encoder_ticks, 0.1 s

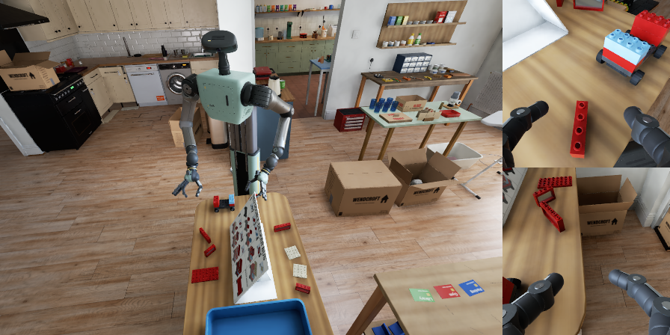R joints -8 30 -45 110 7 -30 107, 460 -37 920, 70 44 -57, 55 -84 3, 47, tips 0 -33 144, 23 102 129, 0 31 146, -23 102 129. L joints -62 7 9 113 -16 6 88, 229 255 871, 81 -20 -56, -27 -96 -4, 79, tips 0 49 145, 23 -103 129, 0 -47 146, -23 -98 133. Torso joints 921. Base. Camera 1146 782 1883, -69 -40 -61, -48 88 -3
1962,2391,1538,3297,2129,1701,3268,47,0,-33,144,23,102,129,0,31,146,-23,102,129,1346,2129,2150,3333,1866,2115,3053,79,0,49,145,23,-103,129,0,-47,146,-23,-98,133,921,0,0,2048

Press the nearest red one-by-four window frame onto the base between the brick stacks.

1962,2390,1538,3297,2129,1701,3268,47,0,-33,144,23,103,130,0,31,146,-23,103,130,1346,2121,2150,3320,1874,2127,3051,78,0,49,145,23,-103,129,0,-48,146,-23,-102,130,921,0,0,2048
